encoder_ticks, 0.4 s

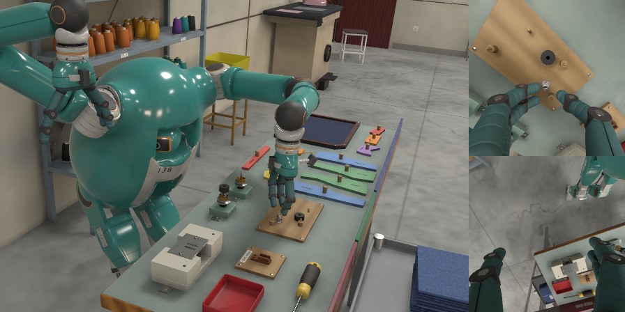R joints 79 139 -26 112 -44 105 109, 285 -419 1126, 0 0 -100, 0 100 0, 126, tips 0 -75 146, 12 74 147, -12 74 147. L joints 120 32 -74 72 -85 93 34, 554 -27 907, 0 -1 -100, 84 -55 1, 25, tips 0 23 146, 12 -18 147, -12 -19 147. Torso joints 380. Base. Camera 1158 -962 1495, -58 71 -39, 76 65 6
2943,3626,1752,3321,1547,3248,3286,126,0,-75,146,12,74,147,-12,74,147,3415,2410,1211,2871,1081,3110,2432,25,0,23,146,12,-18,147,-12,-19,147,380,0,0,2048

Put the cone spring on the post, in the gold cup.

2943,3626,1752,3321,1547,3248,3286,126,0,-75,146,12,74,147,-12,74,147,3411,2412,1210,2877,1078,3107,2435,14,0,16,143,12,-13,145,-12,-13,145,380,0,0,2048
